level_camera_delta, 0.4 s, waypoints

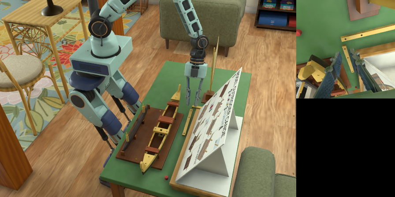R 156 943 1098, -12 91 -39, 95 0 -30, 26. Base. Camera 1001, -4 64 77, 100 6 0

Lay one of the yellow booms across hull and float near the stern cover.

R495532487501500500499 B500500500
